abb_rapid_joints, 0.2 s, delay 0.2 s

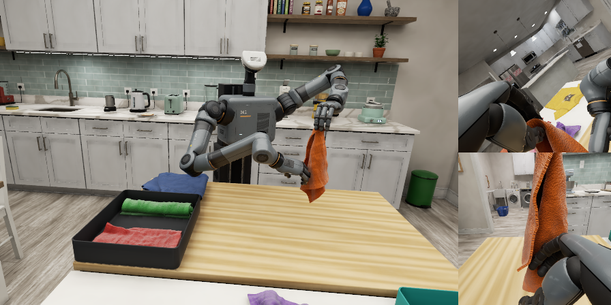R joints 28 34 -23 114 82 -72 16, 496 0 977, -41 51 -76, 69 72 10, 41, tips 17 18 123, 26 76 125, 6 75 125, -15 76 121. L joints 136 81 -135 123 32 9 80, 554 41 1186, 28 -41 -87, -49 72 -50, 1, tips 19 -42 122, 25 -60 125, 6 -58 125, -13 -54 121. Torso joints 638. Base. Camera 1382 -715 1388, -87 40 -28, 41 91 3
T_ROB_R: MoveAbsJ [28.0,34.3,-22.6,114.3,82.4,-71.8,15.7], vmax, fine, tool0;
T_ROB_R: g_MoveTo 41.1;
T_ROB_R: Set_thumb [16.8,17.9,123.5];
T_ROB_R: Set_index [26.1,75.5,124.7];
T_ROB_R: Set_middle [5.6,75.5,124.7];
T_ROB_R: Set_ring [-15.2,75.7,121.0];
T_ROB_L: MoveAbsJ [136.3,81.2,-135.5,122.7,32.1,9.1,80.3], vmax, fine, tool0;
T_ROB_L: g_MoveTo 1.3;
T_ROB_L: Set_thumb [18.8,-41.6,121.7];
T_ROB_L: Set_index [24.7,-60.4,124.8];
T_ROB_L: Set_middle [5.6,-58.5,124.6];
T_ROB_L: Set_ring [-13.2,-53.9,120.7];
Set_torso [638.4];
Set_base [0.0,0.0,0.0];

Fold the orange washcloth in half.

T_ROB_R: Set_thumb [16.9,17.9,123.5];
T_ROB_R: Set_index [26.0,75.6,124.7];
T_ROB_R: Set_middle [5.6,75.1,125.1];
T_ROB_R: Set_ring [-15.2,75.5,120.9];
T_ROB_L: g_MoveTo 0.0;
T_ROB_L: Set_thumb [18.7,-53.4,117.5];
T_ROB_L: Set_index [23.7,-50.3,121.4];
T_ROB_L: Set_middle [5.6,-54.0,122.5];
T_ROB_L: Set_ring [-13.3,-53.8,120.7];
